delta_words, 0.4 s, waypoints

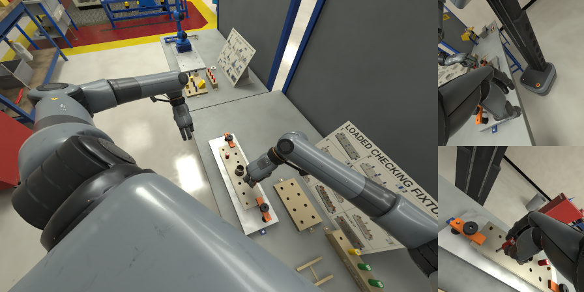R 144 598 227, 0 100 -1, -94 0 -35, 10, tips 17 34 123, 25 61 124, 6 60 124, -13 42 57. L -163 585 460, 0 100 1, -44 -1 90, 42, tips 17 -17 124, 26 -76 125, 6 -76 124, -13 -40 66. Base. Camera 729, 0 83 55, 100 0 0

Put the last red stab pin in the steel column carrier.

R right 1 down 11 tipaway 0 close 10t502515495i499492497m500493497r500499500 L right 0 open 1t500501500i500500500m500500500r500500500 B500500500
